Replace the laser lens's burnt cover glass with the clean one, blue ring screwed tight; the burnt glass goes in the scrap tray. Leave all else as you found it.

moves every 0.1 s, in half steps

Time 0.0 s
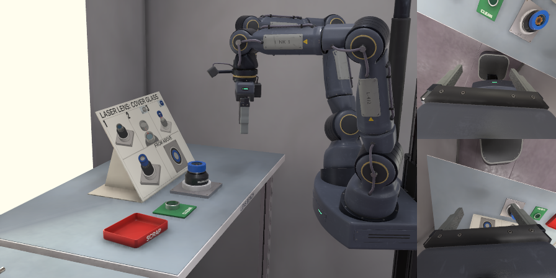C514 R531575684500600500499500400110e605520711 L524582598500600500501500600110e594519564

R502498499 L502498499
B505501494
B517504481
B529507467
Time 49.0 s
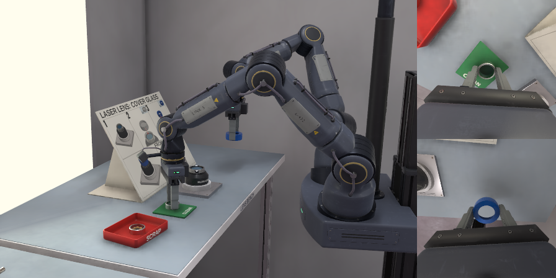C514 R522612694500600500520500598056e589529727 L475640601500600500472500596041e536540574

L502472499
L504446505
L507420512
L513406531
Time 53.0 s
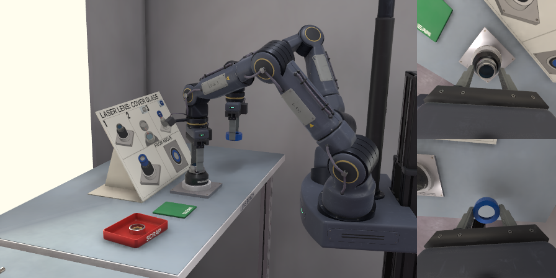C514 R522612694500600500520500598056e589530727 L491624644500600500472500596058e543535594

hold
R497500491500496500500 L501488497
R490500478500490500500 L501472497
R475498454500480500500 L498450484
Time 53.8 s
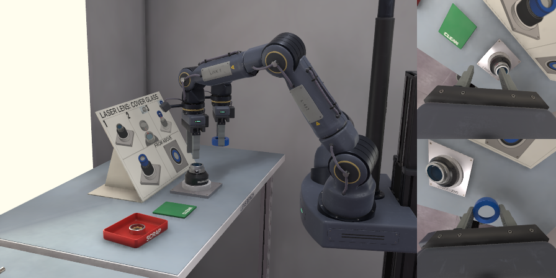C514 R508612672501600500488500599056e568538724 L488610627500600500472500596058e548530584

R436500393501460502500 L482494368
R440504398499460503500 L483498370
R443510401498458501500 L482498368
R451524418500458500500 L481498371
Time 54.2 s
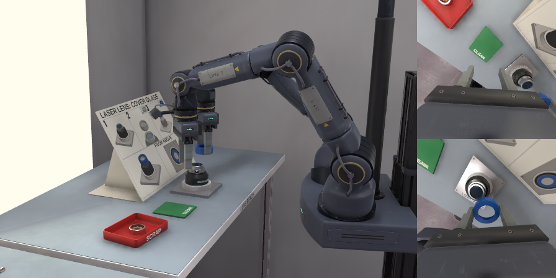C514 R495614651501600500460500592056e548547711 L484610599500600500472500596058e552528571

R464538441501460502500 L481498377
R478540463499466503500 L485498395
R491530486499474503500 L491498427
R499518498498484501500 L496498459
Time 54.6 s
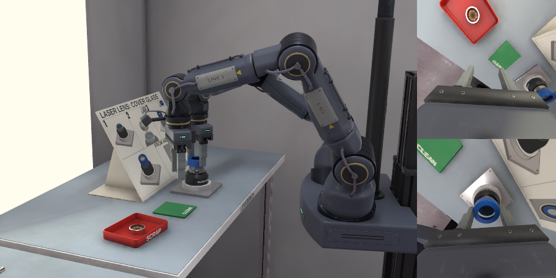C514 R491621644500600500441500581056e541554704 L480610581500600500472500596058e554529563

R503508503
R503502501 L501498497
R503500501
hold
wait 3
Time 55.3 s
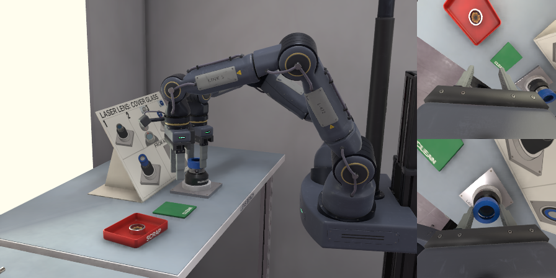C514 R491623644500600500439500579056e540554705 L480610579500600500472500596058e554529563

hold
L503500503
hold
L503498503
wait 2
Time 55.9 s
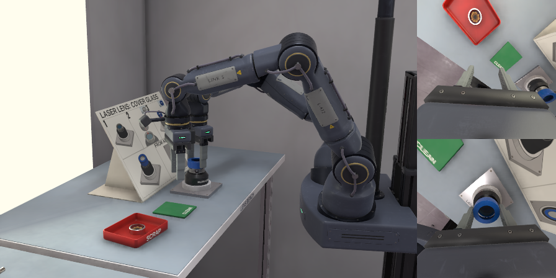C514 R491623644500600500439500579056e540554705 L480610579500600500472500596058e554529563

R503504501
R501510502
R501512502
R503510501
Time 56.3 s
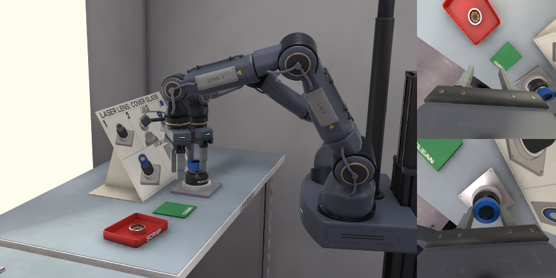C514 R491624644500600500439500579056e540555705 L480610579500600500472500596058e554529563

R503506501
hold
hold
R502502499500532500500e499502498
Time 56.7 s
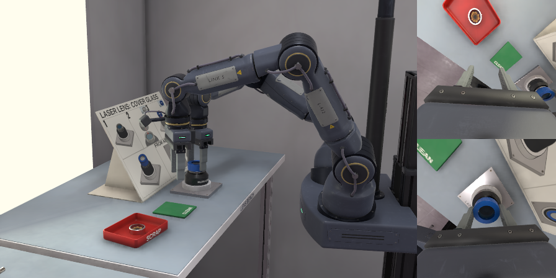C514 R491625645500600500439500579056e540555705 L480610579500600500472500596058e554529563

R502502499501566502500
R502502499501596502500
R502502499500614500500
R502502499500622500500
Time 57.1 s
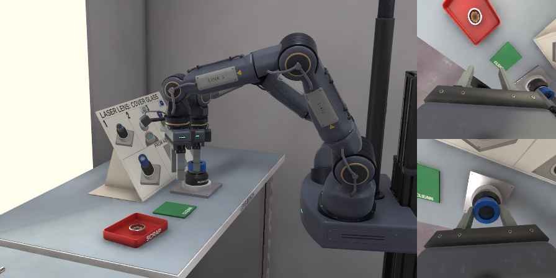C514 R491625645500600500497500600056e541552703 L480610579500600500472500596058e554529563

R502502499501624502500e507482485
R502502499500626500500
R502502499500626500500
R502502499500624500500
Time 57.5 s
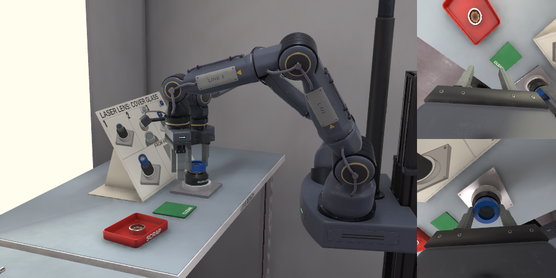C514 R491625645500600500582500557056e544547700 L480610579500600500472500596058e554529563

R502502499500626500500
R502502499500626500500
R502502499500624500500
R502502499500626500500
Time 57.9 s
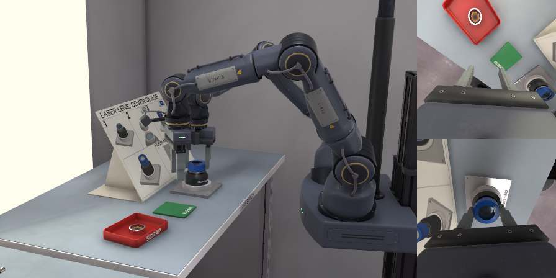C514 R491625645500600500598500482056e547542695 L480610579500600500472500596058e554529563

R502502499500624500500e509486478
R502502499500622500500
R502502499500626500500
R500502500500624500500
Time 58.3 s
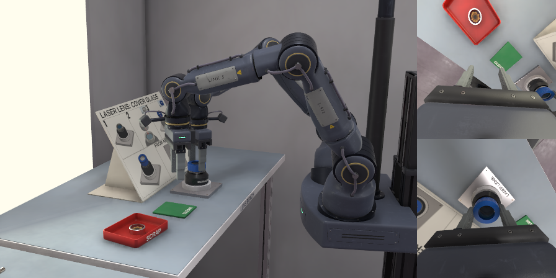C514 R491625645500600500538500408056e549539690 L480610579500600500472500596058e554529563

R500502500500628500500
R500502500500624500500
R500502500500626500500
R500502500500624500500
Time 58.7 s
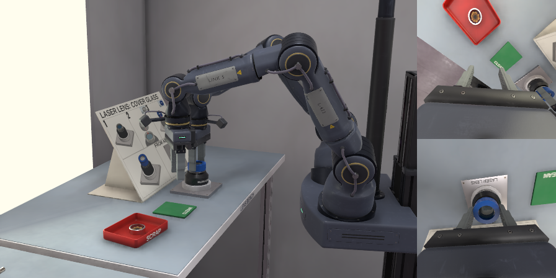C514 R491625645500600500453500412056e552536683 L480610579500600500472500596058e554529563

R500502500500624500500e509492473
R500502500500626500500
R500502500500624500500
R500502500501626502500
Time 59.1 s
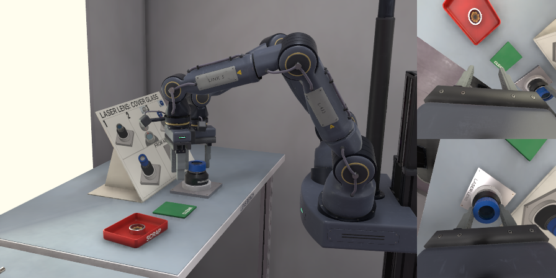C514 R491625645500600500402500481056e554534677 L480610579500600500472500596058e554529563

R500502500500624500500
R500500500500626500500
R502498499500622500500
R502494499500606500500
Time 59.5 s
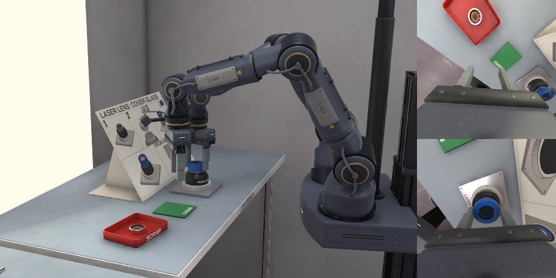C514 R491625645500600500423500563056e557532670 L480610579500600500472500596058e554529563

R502492499500586500500e508498480
R502492499500552500500
L503498501
hold
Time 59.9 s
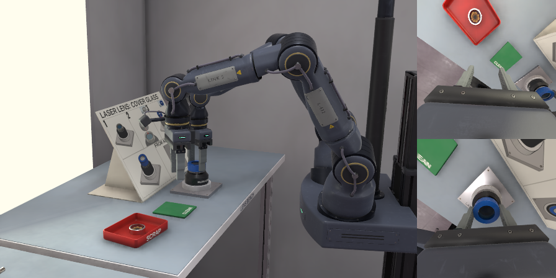C514 R491625645500600500446500584056e558532667 L480610579500600500472500596058e554529563

hold
R502492499500500500512
hold
hold
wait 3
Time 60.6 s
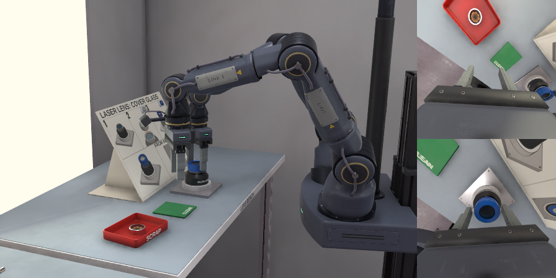C514 R491624644500600500446500584068e559532667 L480610579500600500472500596058e554528563

R501502504500482500500
R501500504500452500500
R503500503500420500500
R503500501500396500500
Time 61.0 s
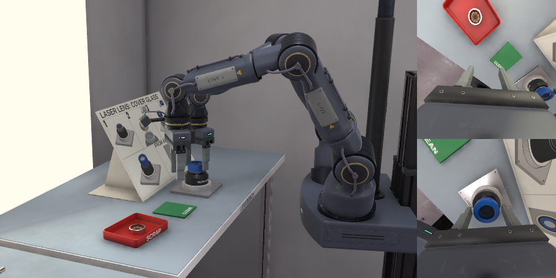C514 R491624644500600500422500563068e558532669 L480610579500600500472500596058e554529563

R503500501500382500500
R501498502500378500500
R503498501500378500500
R503500501500376500500
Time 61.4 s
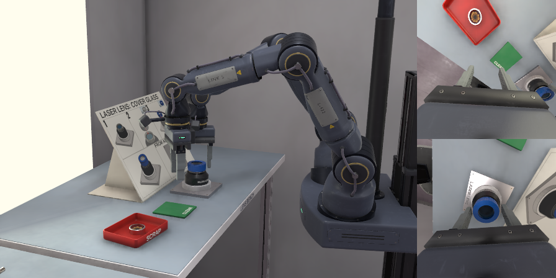C514 R491624644500600500402500482068e555533676 L480610579500600500472500596058e554529563

R503500501500376500500
R503500501500374500500
R503500501500376500500e483516536
R503500501500376500500
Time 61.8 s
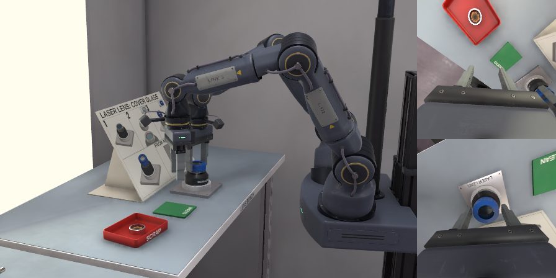C514 R491625644500600500452500412068e552535683 L480610579500600500472500596058e554529563

R503500501500376500500
R503498501500376500500
R503500501500376500500
R503500501500376500500
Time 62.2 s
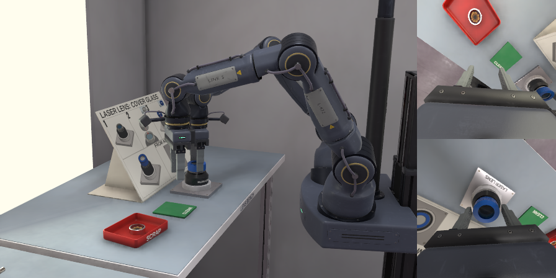C514 R491625644500600500538500408068e550538689 L480610579500600500472500596058e554529563

R503500501500376500500
R503500501500374500500
R501500502500376500500
R500500500500378500500e482526526
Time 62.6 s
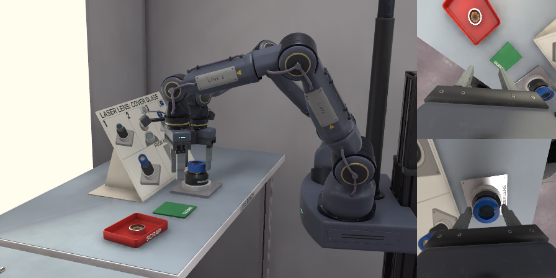C514 R491625645500600500596500472068e547542694 L480610579500600500472500596058e554529563

R502498499501376502500
R503498501501376502500
R503500501500376500500
R503502501500378500500
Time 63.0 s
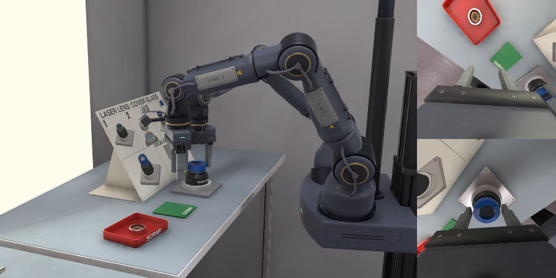C514 R491625644500600500582500557068e544547699 L480610579500600500472500596058e554529563

R503500501500378500500
R502498499501378502500e483528519
R501500502500374500500
R501500502500378500500
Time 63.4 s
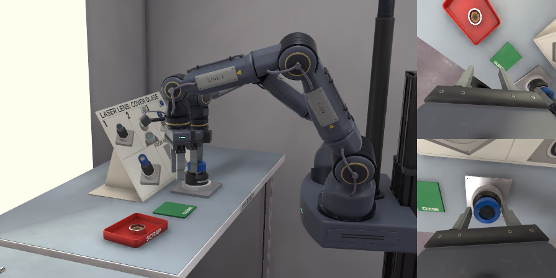C514 R491625644500600500519500598068e541552703 L480610579500600500472500596058e554528563

R503500501500384500500
R502498499501402502500
R503500501500432500500
R503500501500466500500
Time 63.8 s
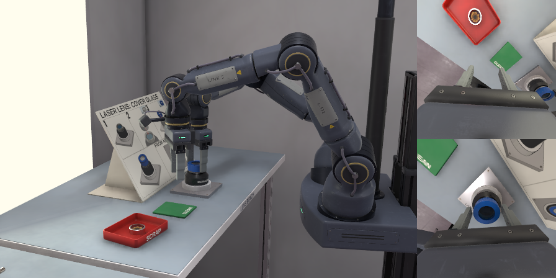C514 R491625644500600500442500582068e540555705 L480610579500600500472500596058e554528563

hold
hold
R502496499500502500460
R504496499500502500460
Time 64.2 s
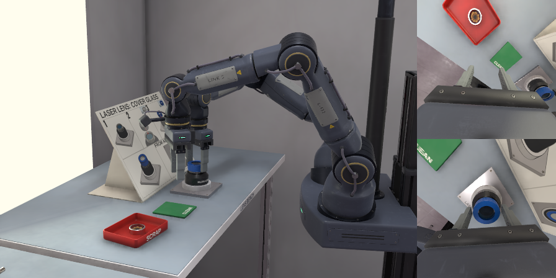C514 R491625644500600500439500579068e540555705 L480610579500600500472500596058e554529563

R504496501500500500460
R503498501500504500500
R501498502500532500500
R502498499500564500460e502494495
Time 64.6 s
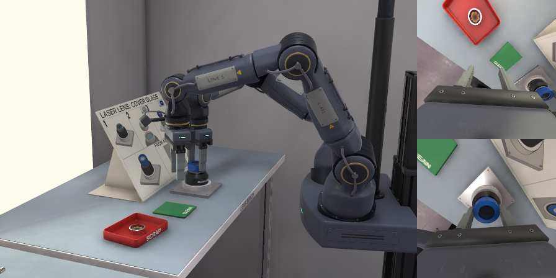C514 R491625645500600500446500584057e540555705 L480610579500600500472500596058e554528563

R502500499500596500490
R502500499498612501490
R502500499498620501490
R502500499500624500500
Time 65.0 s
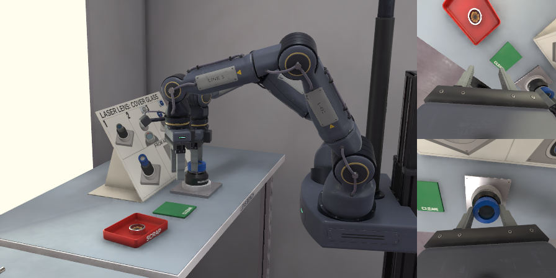C514 R491625645500600500530500595057e542551702 L480610579500600500472500596058e554528563

R502500499500626500500e509482484
R502500499500624500500
R502500499500624500500
R502500499500622500500
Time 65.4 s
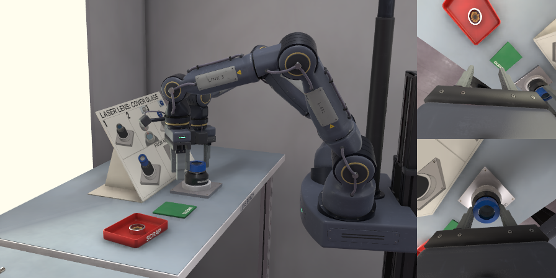C514 R491625645500600500589500546057e544546698 L480610579500600500472500596058e554528563

R502500499500622500500
R502500499500622500500
R502500499500626500500
R502500499501624502500e512486479
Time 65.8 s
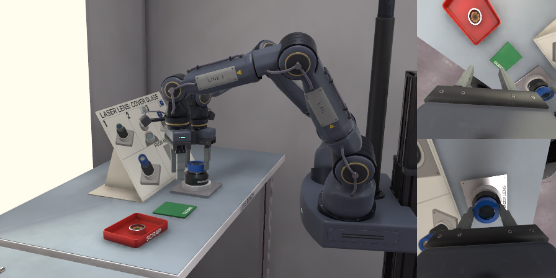C514 R491625645500600500592500461057e547541693 L480610579500600500472500596058e554528563

R502500499501622502500
R502500499500622500500
R502500499500624500500
R502500499501626502500
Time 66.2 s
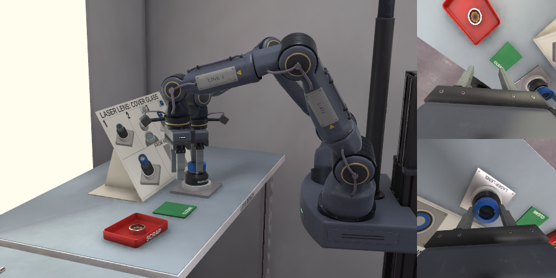C514 R491625645500600500527500404057e550538688 L480610579500600500472500596058e554529563

R502500499501624502500
R502500499500622500500
R502500499500622500500
R502500499500624500500
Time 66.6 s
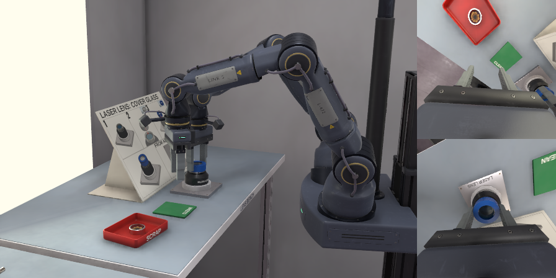C514 R491625645500600500434500425057e553535682 L480610579500600500472500596058e554529563

R502500499500624500500e509492473
R502500499500624500500
R502500499500622500500
R502500499500622500500
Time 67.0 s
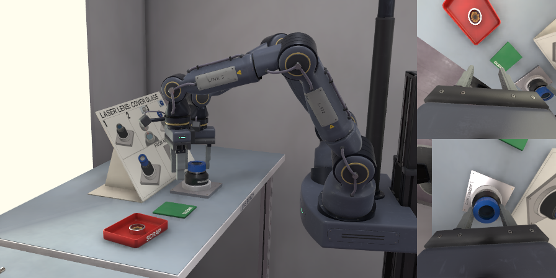C514 R491625645500600500400500492057e555533676 L480610579500600500472500596058e554529563

R502500499500626500500
R502500499500622500500
R502500499500606500500
R502500499500584500500
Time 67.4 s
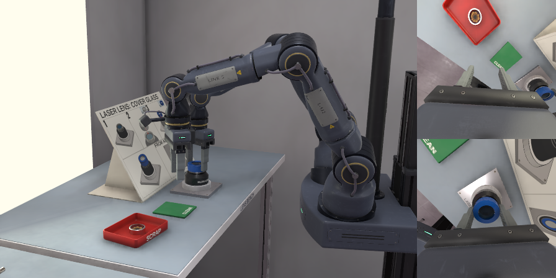C514 R491625645500600500434500575057e558532668 L480610579500600500472500596058e554529563

R502500499500548500500
R502500499500518500500
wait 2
R502500499500498500511
hold
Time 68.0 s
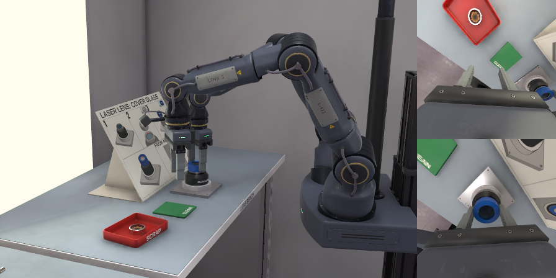C514 R491625645500600500446500584057e559532666 L480610579500600500472500596058e554529563

hold
hold
hold
R503498503500500500500
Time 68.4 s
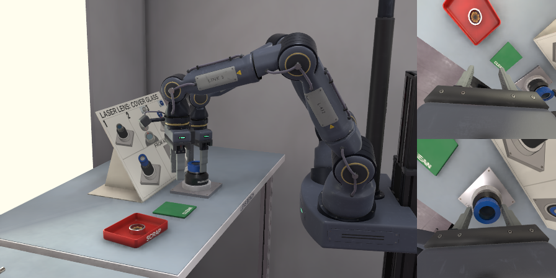C514 R491625644500600500446500584068e558532666 L480610579500600500472500596058e554529563

R503498503500496500500
R503498501500468500500
R503500501500436500500
R503498501500406500500
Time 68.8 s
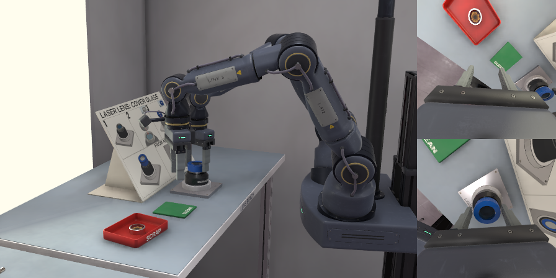C514 R491626644500600500423500564068e558532668 L480610579500600500472500596058e554529563

R503498501500388500500
R501498502500378500500
R501498502500378500500
R503498501500378500500
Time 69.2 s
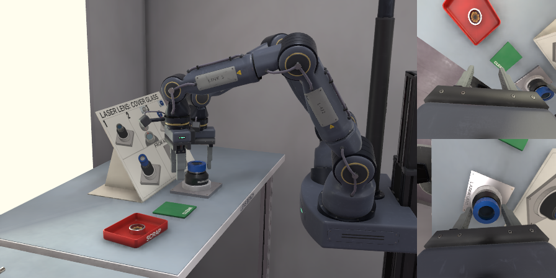C514 R491625644500600500402500482068e555533675 L480610579500600500472500596058e554529563

R503498501500378500500
R503500501500376500500
R503500501500376500500
R503500501500378500500
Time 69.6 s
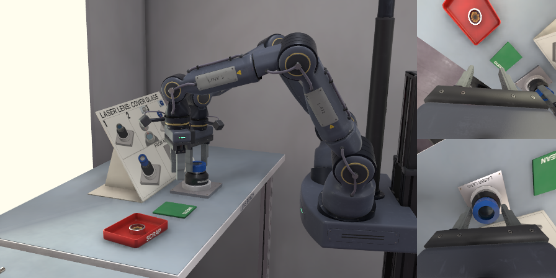C514 R491625644500600500442500418068e553535681 L480610579500600500472500596058e554529563

R503498501500376500500
R503498501500376500500
R503500501500376500500
R503500501500376500500e482522532
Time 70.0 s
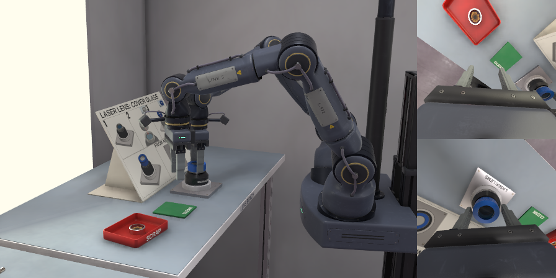C514 R491625644500600500528500404068e551537687 L480610579500600500472500596058e554529563

R503500501502378499500
R501498502500378500500
R502498499500376500500
R503498501500376500500
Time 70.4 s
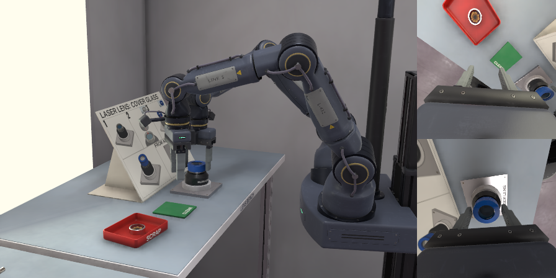C514 R491625644500600500596500472068e548541693 L480610579500600500472500596058e554529563

R503500501500376500500
R503500501500378500500
R502498499500376500500
R503498501500378500500e483526523
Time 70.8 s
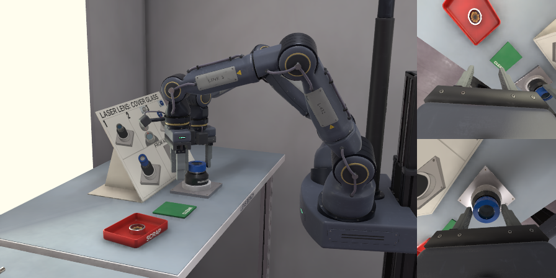C514 R491625644500600500582500557068e545545697 L480610579500600500472500596058e554529563

R501500502500376500500
R501500502501378502500
R502498499500376500500
R504498501500376500500
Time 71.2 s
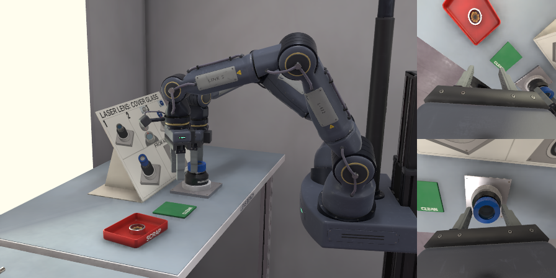C514 R491625644500600500519500598068e542550702 L480610579500600500472500596058e554529563

R503498501500380500500
R503500501500396500500e486528516
R502500499500416500500
R501498502500452500500
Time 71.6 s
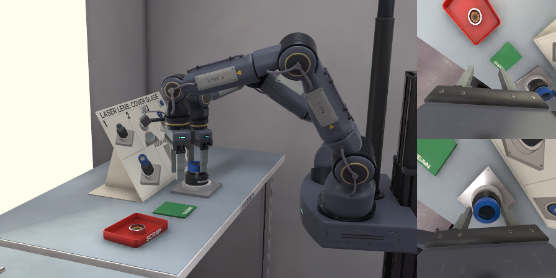C514 R491625644500600500443500582068e540555705 L480610579500600500472500596058e554529563

R502498499500482500500
hold
hold
R501498504498500501460
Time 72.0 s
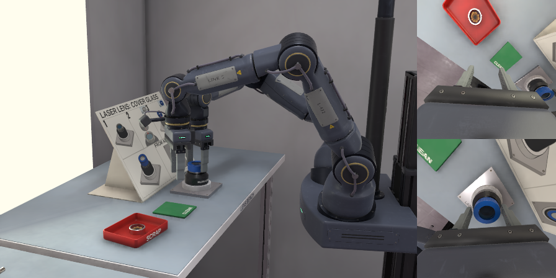C514 R491625644500600500440500580068e540555705 L480610579500600500472500596058e554529563

R501498504498500501460
R503498503500500500460
R502500499500506500500
R501500502500534500460
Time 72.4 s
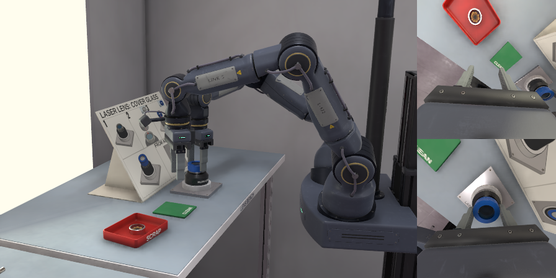C514 R491625645500600500441500580057e540555705 L480610579500600500472500596058e554529563

R501500502500568500490
R501500502500596500490
R501500502500612500490
R501500502500620500500
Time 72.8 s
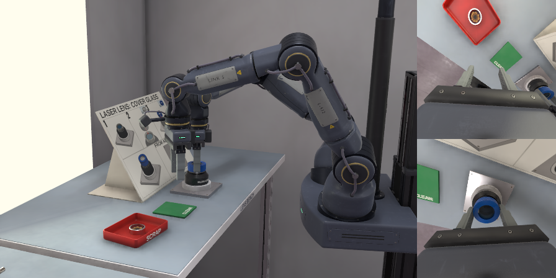C514 R491625645500600500498500600057e542551703 L480610579500600500472500596058e554529563

R501500502500624500500e509482484
R501500502500622500500
R501500502500622500500
R501500502500624500500
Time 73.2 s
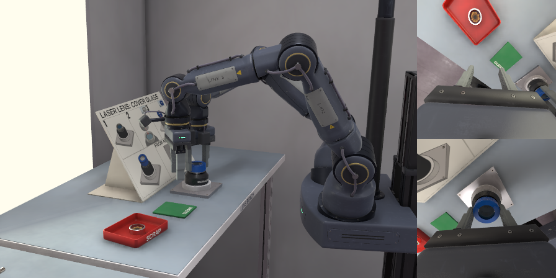C514 R491625644500600500582500557057e544547699 L480610579500600500472500596058e554529563

R501500504500622500500
R501500504500622500500
R501500504500622500500e510484481
R501500504500624500500
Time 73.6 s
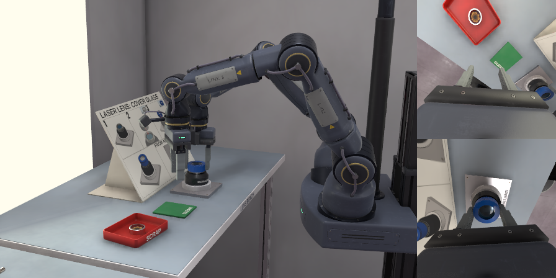C514 R491625644500600499596500473057e547542695 L480610579500600500472500596058e554529563

R503500503500622500500
R503500503500622500500
R503500503500624500500
R503500503500620500500
